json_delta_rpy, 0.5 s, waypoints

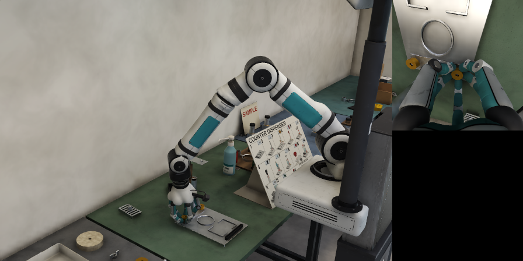R 489 266 31, 0 -17 -98, 71 70 -12, 24, tips 0 -19 146, 17 -6 146, 12 15 146, -11 18 146, -20 -6 147. Base. Camera -383 1390 943, 55 -75 -37, -80 -60 3

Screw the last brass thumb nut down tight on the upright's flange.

{"arm": {"position": {"x": -0.6, "y": 0.1, "z": 0.2}, "grip": 0.24, "thumb": {"thumb_x": 0.0, "thumb_y": -8.0, "thumb_z": 0.0}, "index": {"index_x": 8.0, "index_y": -3.0, "index_z": 0.0}, "middle": {"middle_x": 3.7, "middle_y": 6.6, "middle_z": 0.2}, "ring": {"ring_x": -5.4, "ring_y": 3.5, "ring_z": 0.8}, "little": {"little_x": -5.7, "little_y": -2.1, "little_z": -0.4}}, "base": {"forward": 0.1, "left": -0.1, "turn_left": 0.0}}
